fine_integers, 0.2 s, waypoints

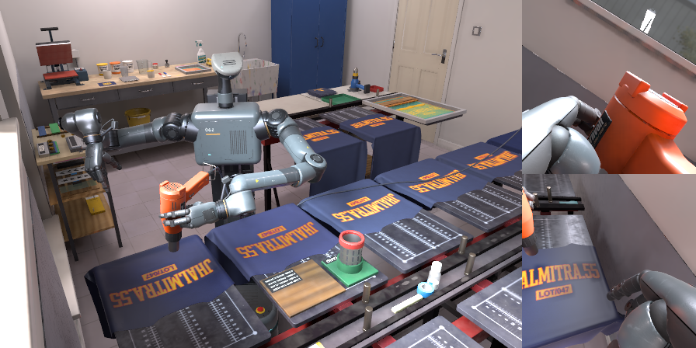R 395 -404 312, -22 33 -92, 93 -22 -31, 71, tips 17 -13 122, 29 105 124, 6 44 75, -13 40 67. L 595 -147 277, -40 -88 -26, -88 44 -15, 74, tips 17 -5 124, 28 -100 126, 6 -92 125, -14 -43 56. Base. Camera 1681 111 937, -90 2 -44, 3 100 -2
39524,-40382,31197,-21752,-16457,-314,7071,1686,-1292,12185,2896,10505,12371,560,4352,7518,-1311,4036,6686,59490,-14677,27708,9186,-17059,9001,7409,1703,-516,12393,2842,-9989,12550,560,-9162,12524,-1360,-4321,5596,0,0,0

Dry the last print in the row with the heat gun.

39433,-40375,31249,-21761,-16465,-322,7024,1682,-1267,12195,2892,10483,12432,560,4408,7535,-1301,4038,6676,58759,-13788,28249,9090,-17094,8724,5931,2567,-5370,11286,3045,-8619,12842,260,-6664,12123,-1344,-4277,5634,-1,0,3
